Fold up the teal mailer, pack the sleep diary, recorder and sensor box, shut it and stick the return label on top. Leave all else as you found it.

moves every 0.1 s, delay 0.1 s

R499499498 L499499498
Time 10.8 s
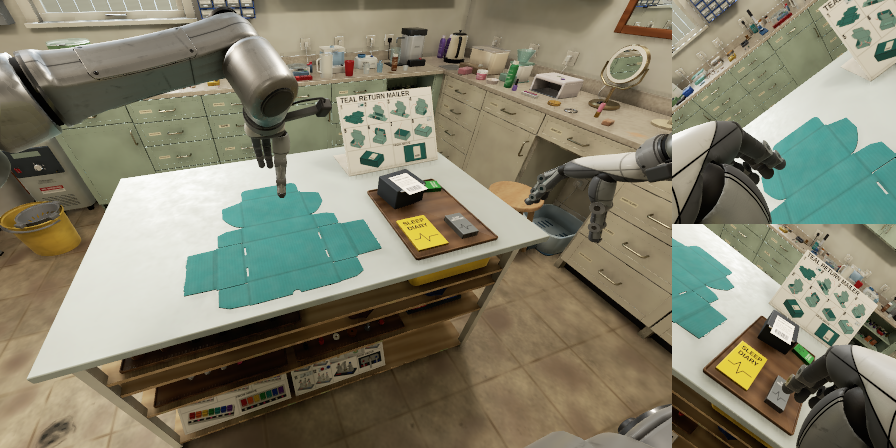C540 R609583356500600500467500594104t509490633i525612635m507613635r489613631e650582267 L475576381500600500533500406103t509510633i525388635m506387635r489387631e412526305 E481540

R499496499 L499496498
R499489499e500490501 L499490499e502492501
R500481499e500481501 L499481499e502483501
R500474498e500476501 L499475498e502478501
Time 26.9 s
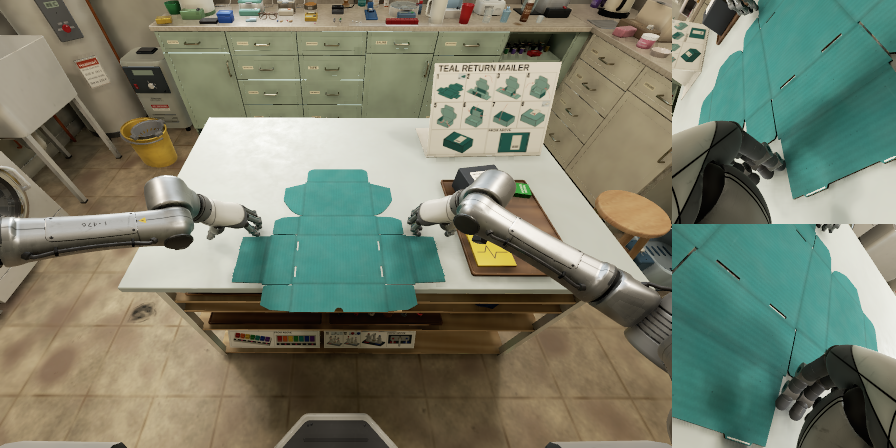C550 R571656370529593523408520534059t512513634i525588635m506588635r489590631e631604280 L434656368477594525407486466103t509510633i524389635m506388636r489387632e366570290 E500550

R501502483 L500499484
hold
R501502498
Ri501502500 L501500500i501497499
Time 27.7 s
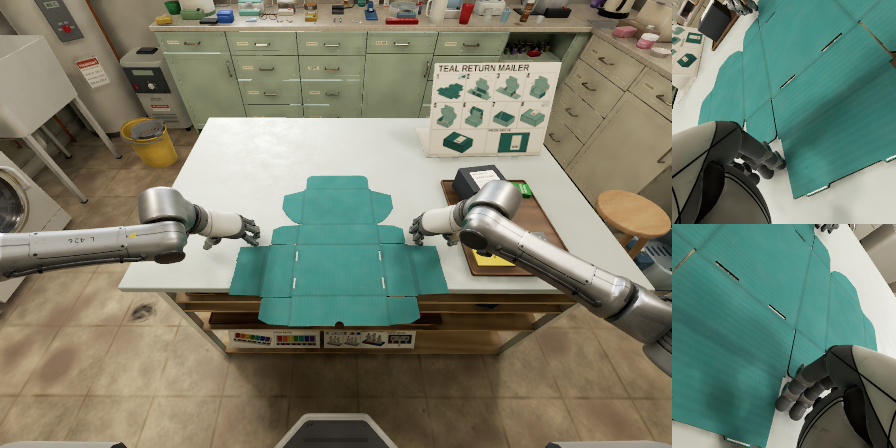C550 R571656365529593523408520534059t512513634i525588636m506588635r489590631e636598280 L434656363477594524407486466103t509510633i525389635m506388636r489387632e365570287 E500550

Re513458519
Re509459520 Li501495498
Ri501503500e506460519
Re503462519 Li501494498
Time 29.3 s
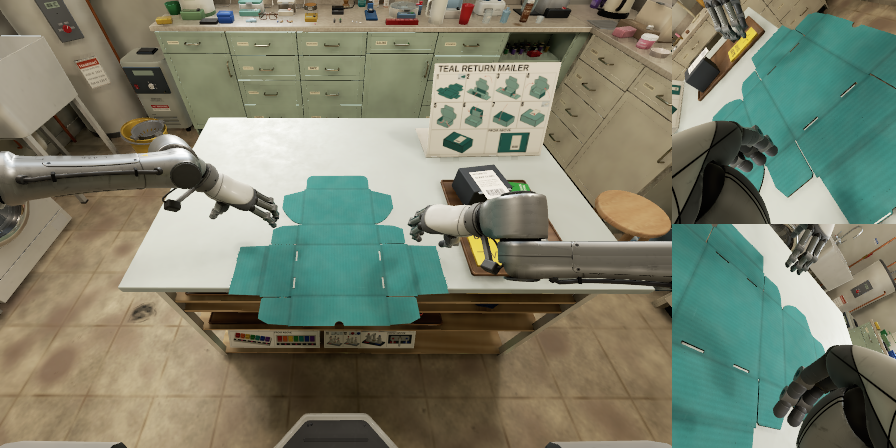C550 R557639348509594532415490552037t515526634i525578635m506579635r489578631e648574277 L449643374490599511401489505103t506531623i525368622m506369623r489369619e382559312 E500550

R462508450514516524500t501512498i499495499m500498500 L535512523490517497500t499507493i500491491m500491491
R462508450514516524500t500501500i500499500m500499500 L517504508i500495495m500493493r500493494
R462507449514517524500t500504499i500497499m500498499e455591407 L502499500500501500500i500498498
R461508449513517523500t499494501i501501501m500499500e438580396
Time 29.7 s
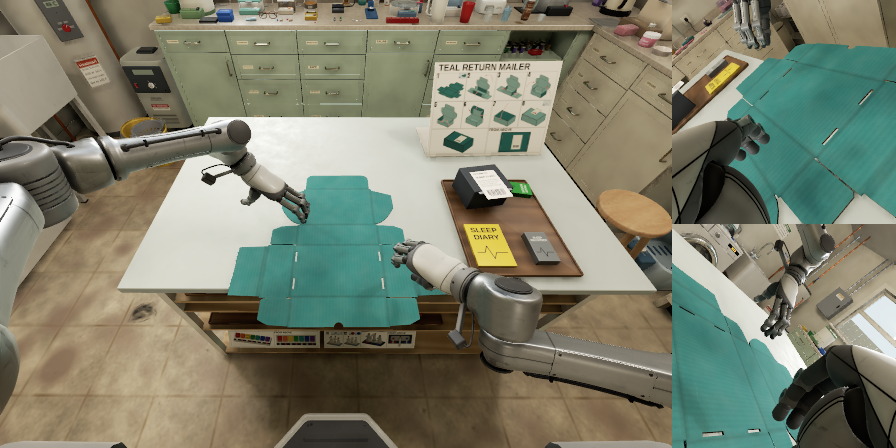C550 R540642329487586549439454564031t515529633i524576635m506577635r489577631e637611243 L461647381494600501403494525103t506539615i525358612m506358613r489358610e396566320 E500550

R462509452513517523500e428561394
R464510456512516522500e426540403 L500501500500500500500
R464512456512516521500e442521432
R462513454512516522500e457513462 L500500500
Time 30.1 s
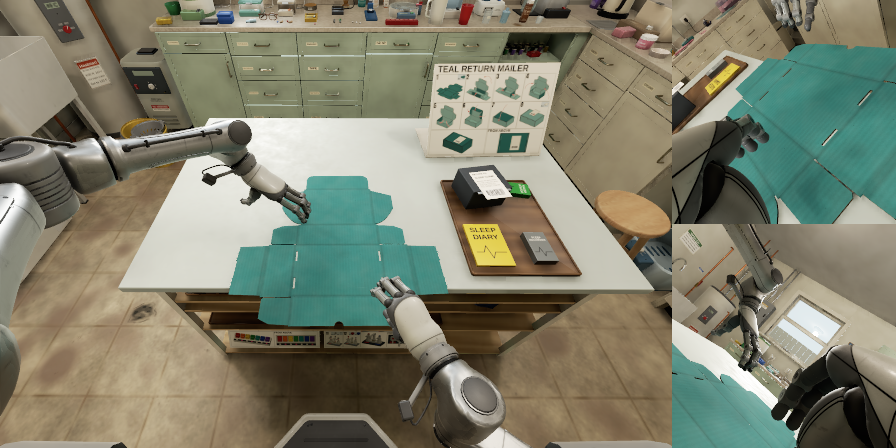C550 R526645311477570568474428565035t514525634i525576636m506577635r489577631e611630206 L461648382495600502403495526103t506539615i525358612m506358612r489357609e398566322 E500550

R467509460511512519500
R481504477506505511500
hold
hold
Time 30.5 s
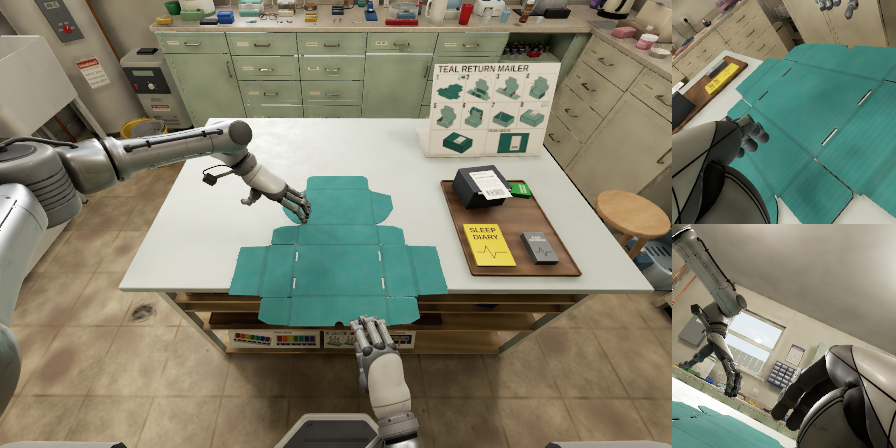C550 R515647299474555579499418557035t514525634i525576636m506576635r489577631e604633202 L461648382495600502403495525103t506539615i525358612m506358612r489357609e398566322 E500550

hold
R500499499
hold
L500498498
L500498498
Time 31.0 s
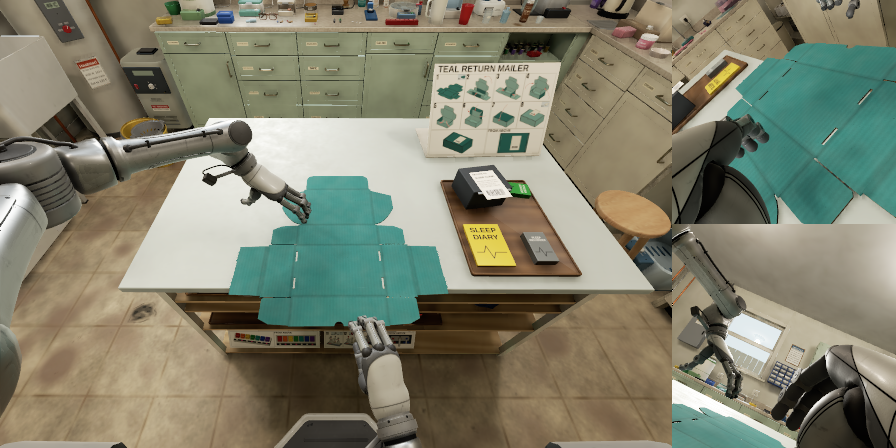C550 R515647299473555579499418557035t514525634i525576636m506576635r489577631e604633201 L461648382495600502403495525103t506539615i525358612m506358612r489357609e398566321 E500550

hold
hold
R500513505 L500503499
R500526511 L500506499
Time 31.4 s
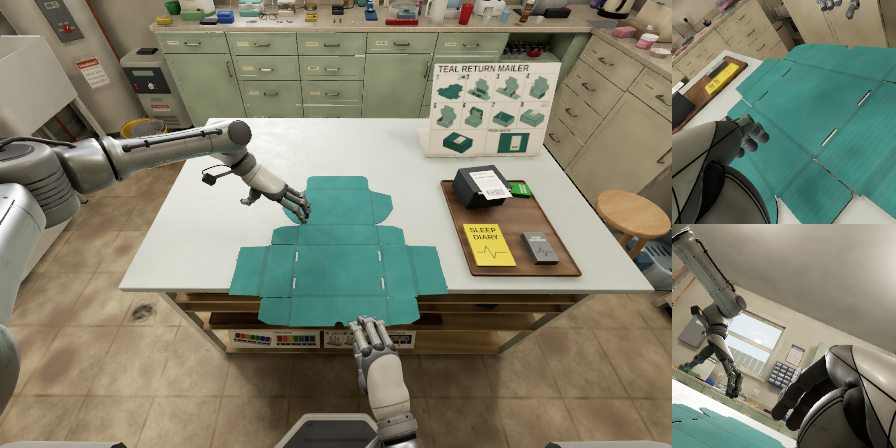C550 R515649300473555579499418557035t514525634i525576636m506576635r489577631e604633203 L461648382495600502403494525103t506539615i525358612m506358612r489357609e397567322 E500550

R501531517500501500500 L501509499
R501527520 L501509499
R500518526 L500509499
R500508530 L500508499
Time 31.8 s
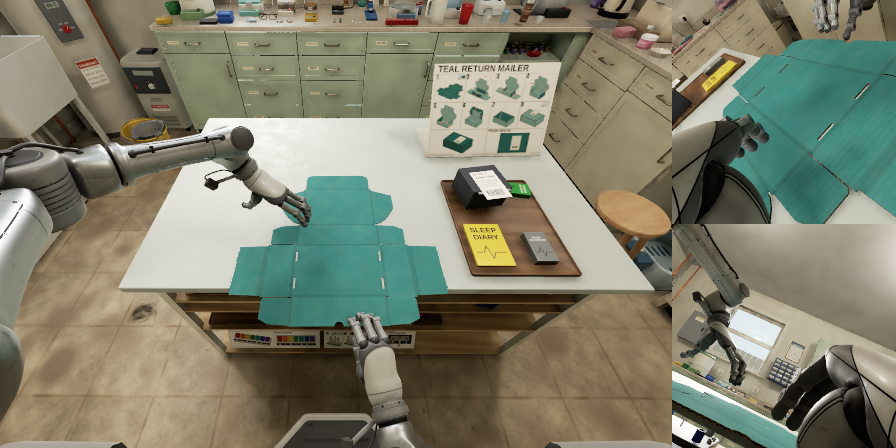C550 R515660309474555579500418557035t514525634i525576636m506576635r489577631e602637212 L461652382495600501403494525103t506539615i525358612m506358612r489357609e398569321 E500550

R500502528 L501508499
R500499521t500502500i500497500m500499500r500498500 L501508499
R501497509t501505500i500494500m500496500r500495500 L500508498
R501497499i500494500m500496500r500495500 L500508498
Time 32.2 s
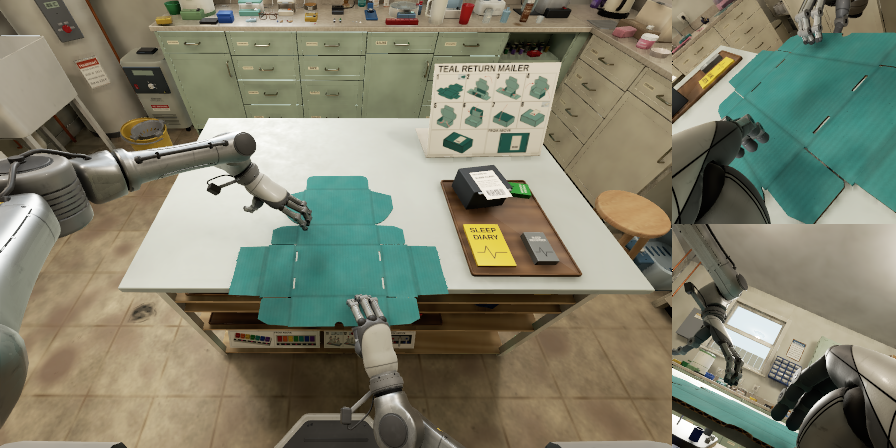C550 R515661318474555579500418557032t515527634i525574636m506575635r489575631e600639218 L461656381495600501403495525103t506539615i525358612m506358612r489357609e400572321 E500550

R501496494t501505500i500494499m500496500r500495500 L500508498500500500500
R501495495t501504500i500494499m500496500r500495500 L500507499
R501495496500500501500t501504500i500494500m500496500r500495500 L500507500
R501495496t501504500m500496500r500495500 L501507499
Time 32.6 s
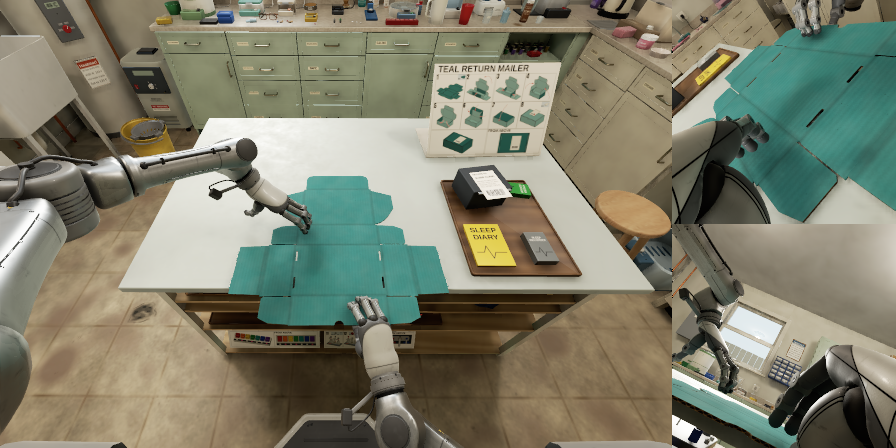C550 R515659316474555579500418557020t515532634i525566635m506570635r489568631e601638216 L461660382495600501403495525103t506539615i525358612m506358612r489357609e401574321 E500550

R501495497498500500500t501504500i500496500m500496500r500495500 L501507499
R501494498496500500500t500499500i500495500m500496500r500495500 L500505499
R501493499494500500500i500495500m500496500r500495500 L500504499e504501502
R501493499494500500500i500495500m500495500r500495500 L500504499
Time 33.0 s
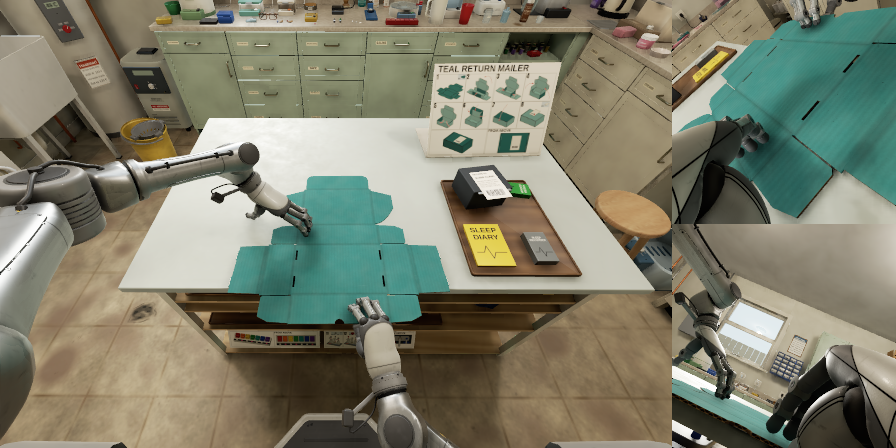C550 R515657315474560576500422562014t516532634i525560636m506565635r489562632e600638213 L461663382495600501403495525103t506539615i525358612m506358612r489357609e402575321 E500550

R501494499t500499500i500494500m500495500r500495500e492501490 L500503499
R500497499m500495500r500495500e495500495 L500503498
Rm500495500 L501503498
Rm500495500r500499499
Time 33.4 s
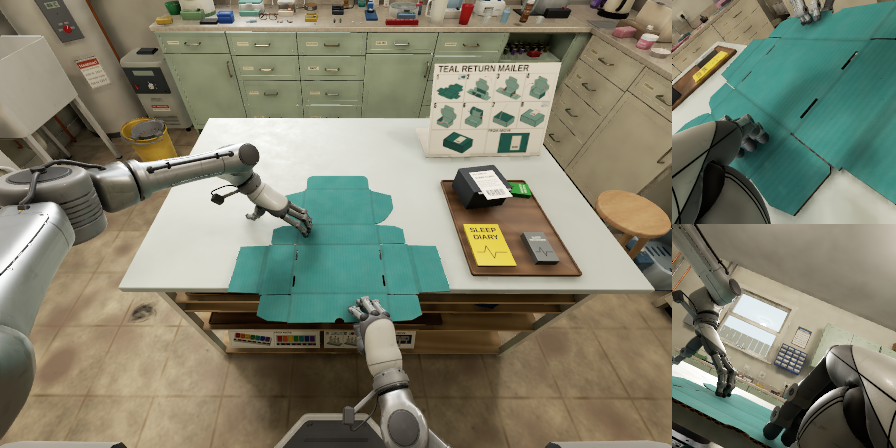C550 R515656316474562574500423564010t515530635i525555636m506559635r489557632e598638210 L461663382496600501403496525103t506539615i525358612m506357611r489357609e402576321 E500550

Rt501509498i499496498m500500499r500498499 Lm500501502
Rt502520494i497490496m500498498r500497498
Rt503530489i496486493m500494496r500496498
Rt503529489i496484493r500494497
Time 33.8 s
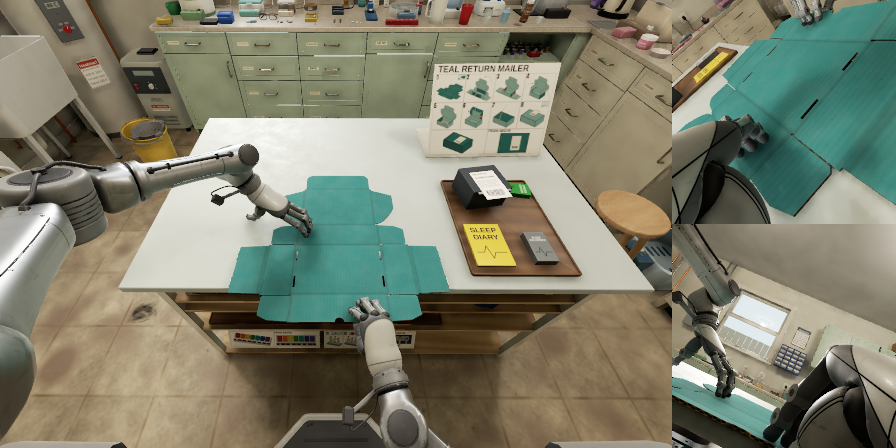C550 R515656316474562574500423564002t516537633i523553635m507557634r489557631e598638211 L461663382496600501403496525103t506539615i525358612m506357612r489357609e402576321 E500550

R501500499t502526490i497482492m499493497
Rt502525490i498482491
Rt502526490i497482491
R501500499t501526490i497483492 Lm500501502
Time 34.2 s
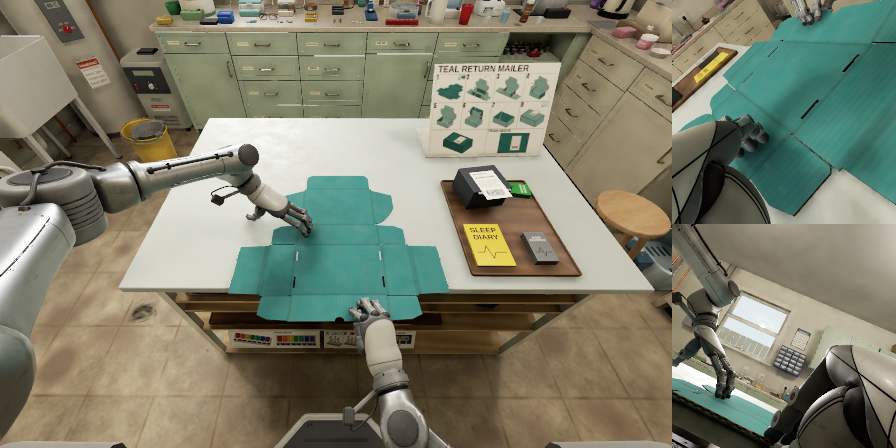C550 R516656316474561575500423563000t516537633i524552635m506555634r489555631e599638211 L461663382497600501403496525103t506539615i525358612m507357612r489357609e402576321 E500550

Rt501526490i496484492
Rt501526490
R501490502494501500500t501526490 Lm500501502
R501473507487501500500t501526489e469505478
R501458512482501500500t501526490i495485493r500497499e465509491
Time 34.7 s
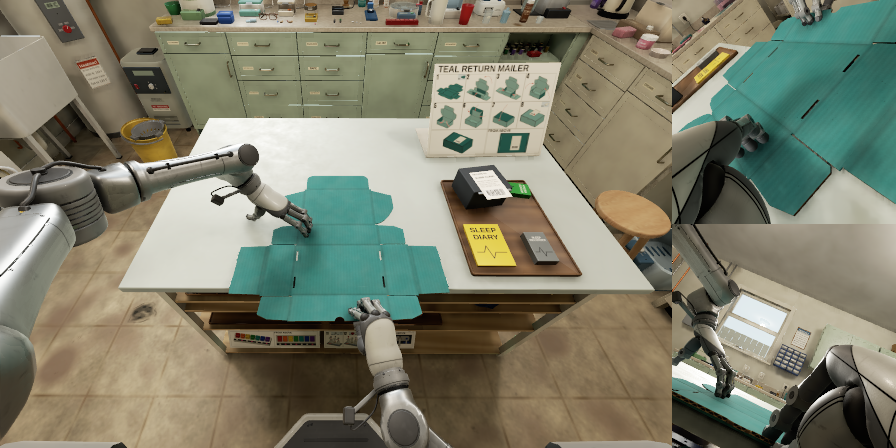C550 R516653316474565572500426567000t516537633i526551635m506555634r489555630e593638206 L461663382497600501403496525103t506539615i525358612m507357612r489357609e402576321 E500550

R500454518480500500500t500526489i495486493m500495497e475514525
R499456522478499500500t500526489e482518558
R499459526478499499500t500526490i496485493r500497499e478518579
R498461530477499499500t500526489i496486493m500497498e469513592
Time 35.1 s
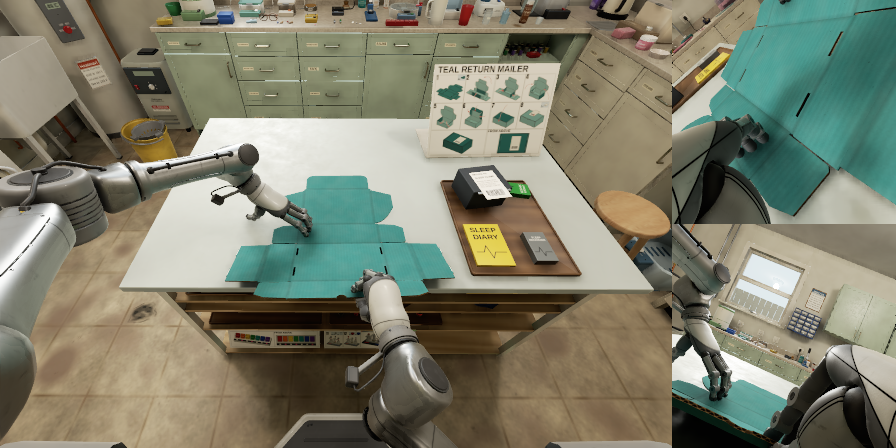C550 R516636324473582550501448585000t516537633i524550634m506553633r489554630e585645225 L461663382497600501403497525103t506539615i525358612m506357612r489357609e402576322 E500550

R497463533476500499500t500526490e473501608
R497466536476500499500t500527489e485486620 Lm502501502
R499469540476500498500t500528489i496489495m500499500e490473615
R500473543475500498500t500527489i495488494e490464601
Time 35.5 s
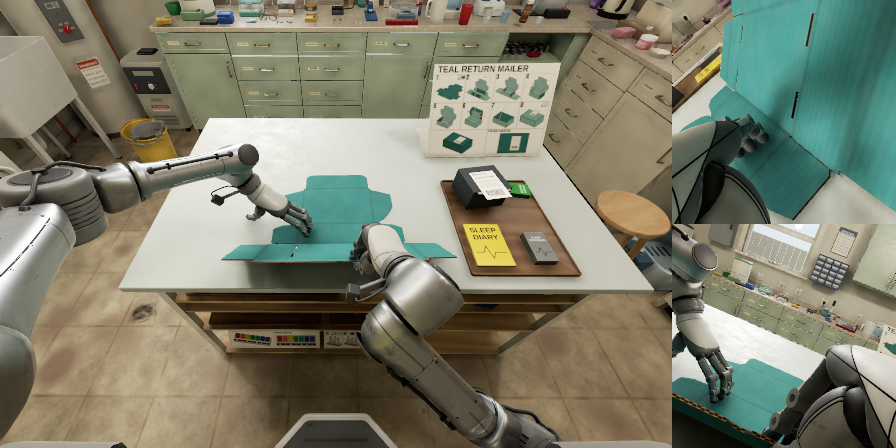C550 R516622337473594521500478598000t516536633i525549634m506552632r489553630e578641269 L461663382497600501403496525103t506539615i525358612m505357612r489357609e402576321 E500550

R500477546475500499500t499527489i496487493e496457587 Lm502502502
R500482548476500499500t499527489i497486493e506452577
R500487550476500499500t499527489i496487494e513447568
R501492551477501499500t499527489e517444559 Lm502503502
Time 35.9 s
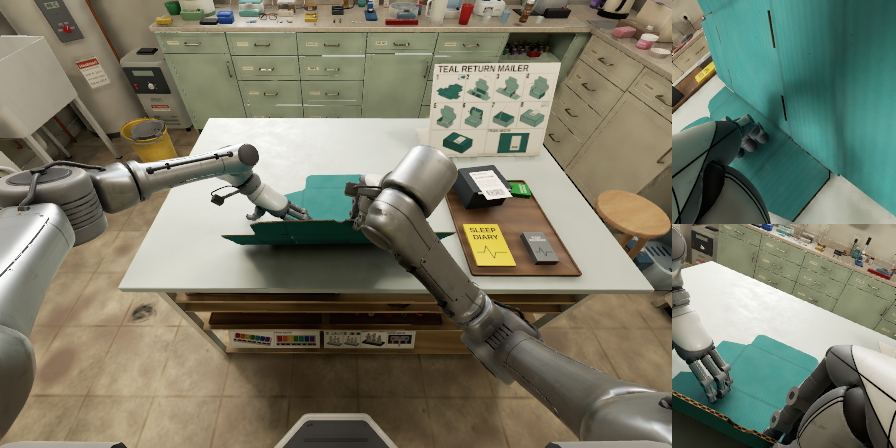C550 R515613354474596487499513599000t516536633i524550634m506553632r489553630e579622301 L461663382497600501403496525103t506539615i525358612m506356612r489357609e402576321 E500550

R502498552477501499500t499527489i497486493e517442550
R502504552477501499500t498527489i499485493e513441544 L490498499500498502500
R502510552478501500500t498528489i498486493e507440540 L468488499500492502500m503503502
R502512545481502500500t498528489i497488494e501446532 L446481498500486501500
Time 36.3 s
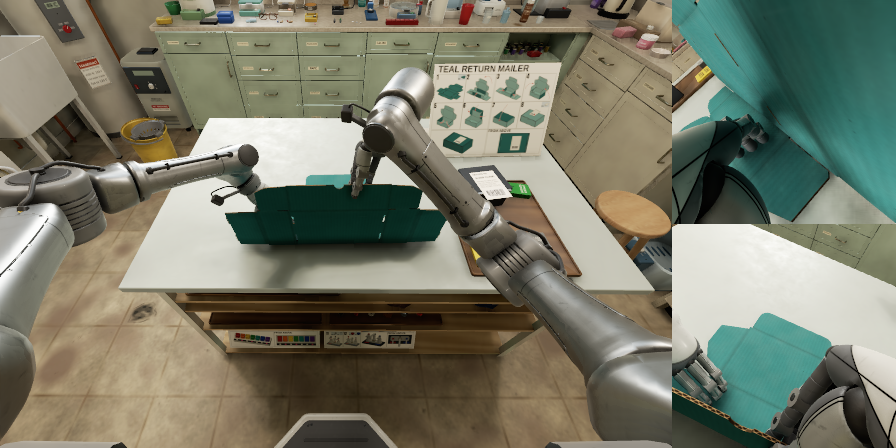C550 R515612374475586455498546589000t516536633i524549634m506552632r489552630e583597321 L458663381496600501403496522103t506539615i525358612m507358613r489357608e397574319 E500550

R503511530489502500500t498528488e498464519 L436482496500483501500m499500499
R503508518496502500500t498528489e496482509 L433486493500483500500m498498498
R504508513t497528489i498487494 L434488492500483500500
R504510516500501499500t497527489i498486493 L434489492500483500500e469488473
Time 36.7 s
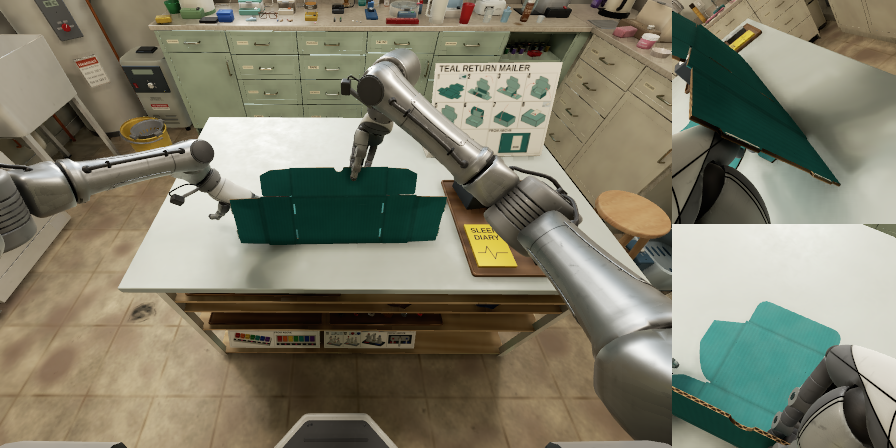C550 R515614385474577442499559580000t516537633i523550634m506552632r489553630e582585326 L432656379495600500400495498103t506539615i525358612m507358613r489357608e379567306 E500550

R504514525t497527489 L434490493499483501500e475488476
R503517532t497527489 L446490493498483500500e480490478
R502520533t496526489 L474493494496483499500e489493487
R502522531501501500500t496525489 L499495494494484498500e497495498
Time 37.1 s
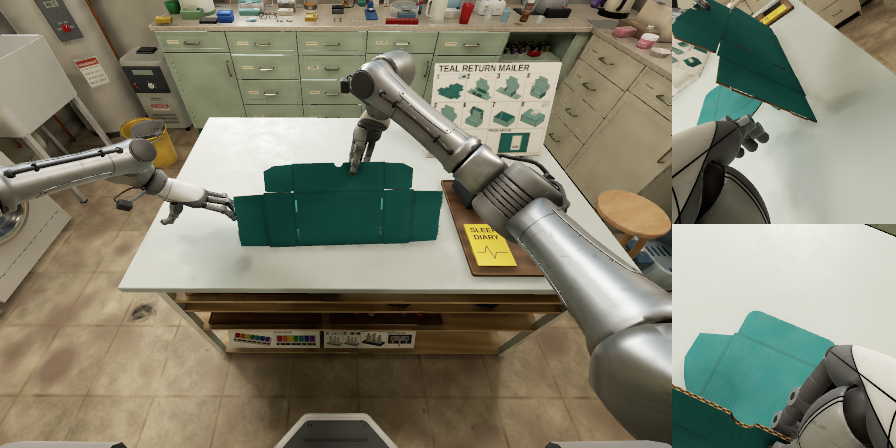C550 R515620396475577441499561580000t517538633i523551635m506553633r489553630e573580330 L407653376496600497404495473103t506539615i525358612m507357612r489357608e370562297 E500550

R503524529t496525490i497484492m500498499 L510495494493485498500
R504521524t495524490 L511495494493484498500
R503511512t495524490 L510495494494484498500
R503503502t495523490 L509496494494484498500
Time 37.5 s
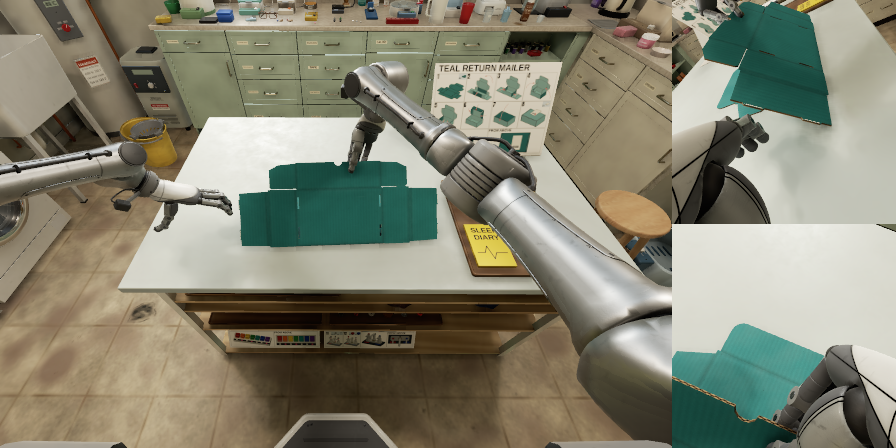C550 R515629407474576441499561579000t517539633i524552635m506553633r489553630e558572332 L410651374501599487413494452103t506539615i525358612m507357612r489357608e368559295 E500550

Rt494523490 L510495494494484497500
R503496494t494523490 L510495494494485497500
R502487483502501499500t494523490 L509497495494487498500
R503478472t494523490 L507497495494488498500
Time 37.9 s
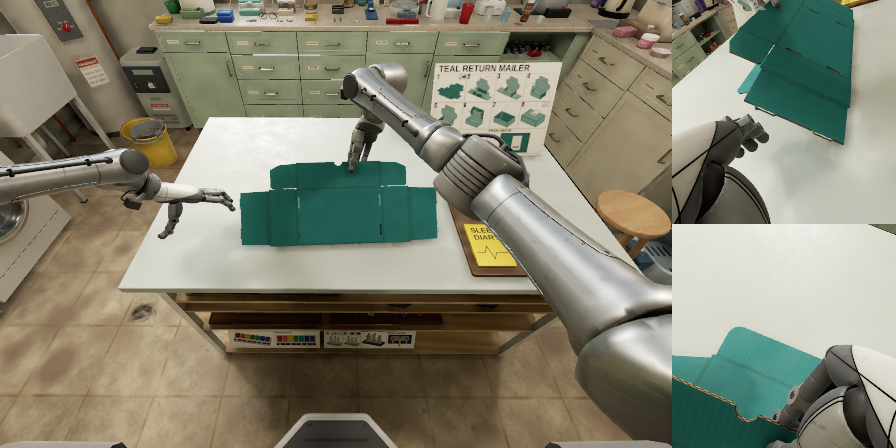C550 R515628407474577442499560580000t517539632i524552635m506553633r489553630e564576331 L414650372509597479425492434103t506539615i525358612m507357612r489357608e367556294 E500550

R504473463502500500500t493523490 L508496495495487498500
R503473455t493523491 L508495494495486498500e501490502
R502477449501500500500t493523490 L509496493494485498500
R502483447502500500500t493524490i496484492e537513487 L509496493493484497500
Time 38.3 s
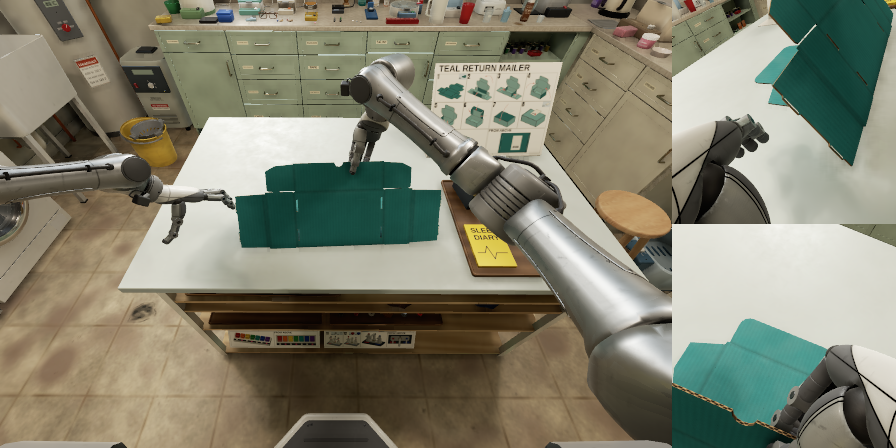C550 R515618391474580445500557582000t517538633i524551635m506553633r488554630e581587325 L417649370516595473439488421103t506539615i525358612m507357612r489357608e367552294 E500550

R502489446504500500500t493524490e541508487 L509497493493484497500
R503494444506500500500t493525490i496486493e543503485 L509496494494485498500
R503501443508500500500t493525490i496487494e536509481 L509496494494485498500
R502509442508500500500t493526489i496489494e528518478 L509497493493484497500
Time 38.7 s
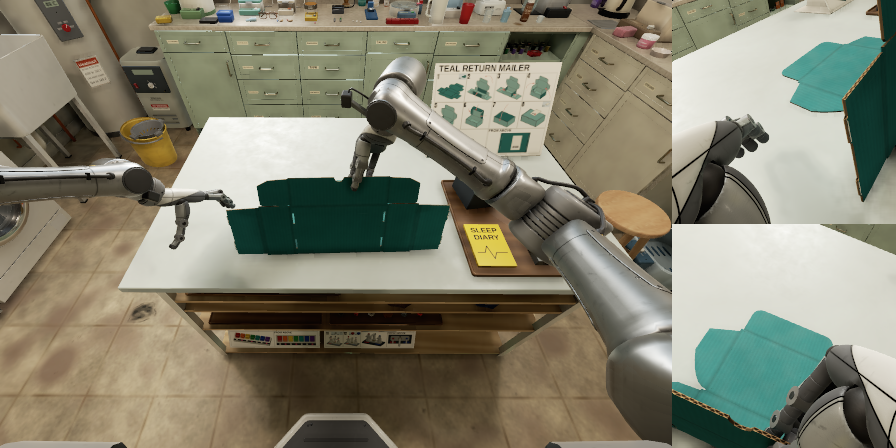C550 R515612369474585454500548588000t516537633i525549634m506553632r488553630e599589319 L421647367527591469458482411103t506539615i525358612m507357612r489357608e366548294 E500550

R502519443508500500500t503529488i495488494m500498499 L509498493493484497500
R501527446508499500500t503529488 L509498494493484498500
R501534450507499500500t503530488 L509498494493484498500
R501540455505500500500t503530488 L509497494494484497500e501493501
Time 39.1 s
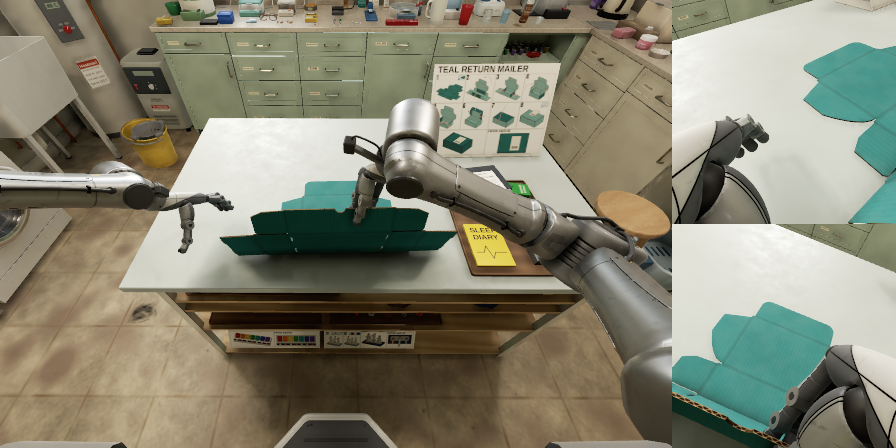C550 R515618348474591467499534594000t516535633i525548633m506551632r489552630e607600309 L425646365537587467479473406103t506539615i525358612m507357612r489357608e366545294 E500550

R501545461505500499500t503529489 L508498493494484497500
R501546467505500499500t503529488r500497499 L509497492493484497500
R501549473505500500500t503528489m500497498 L509497491493484498500
R501552479505500500500t503528489 L509497492493484498500
